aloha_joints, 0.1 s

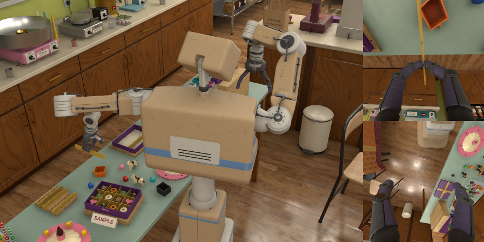R joints 138 7 -113 82 -84 49 67, 385 -139 442, 0 0 -100, 0 100 0, 126, tips 0 -74 146, 0 74 147. L joints 86 114 -116 114 -54 -27 71, 142 633 114, 12 29 -95, -97 25 -5, 0, tips 0 7 145, 0 -7 146. Torso joints 646. Base. Camera -1256 -324 1298, 80 26 -54, 30 -95 -3
[1.510, 1.992, -2.024, 1.997, -0.935, -0.463, 1.232, 0.00, 0.000, 0.007, 0.145, 0.000, -0.007, 0.146, 2.404, 0.122, -1.972, 1.424, -1.461, 0.851, 1.177, 1.00, 0.000, -0.074, 0.146, 0.000, 0.074, 0.147, 0.646, 0.000, 0.000, 0.000]

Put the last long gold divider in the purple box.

[1.497, 1.897, -2.009, 1.978, -0.863, -0.411, 0.991, 0.00, 0.000, -0.002, 0.141, 0.000, 0.007, 0.139, 2.405, 0.122, -1.972, 1.425, -1.461, 0.851, 1.177, 1.00, 0.000, -0.074, 0.146, 0.000, 0.074, 0.147, 0.646, 0.000, 0.000, 0.000]
